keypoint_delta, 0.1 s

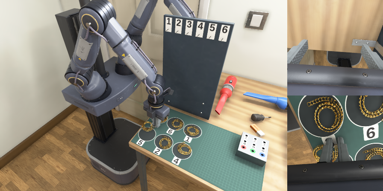R 26 646 562, 0 100 0, 74 0 -68, 10. L 218 539 816, 0 100 0, -54 0 -84, 110. Base. Camera 1521, -3 64 77, 100 5 0

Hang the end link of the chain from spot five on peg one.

R496501496500499500500499500 L500500500500500500500500500 B500500500
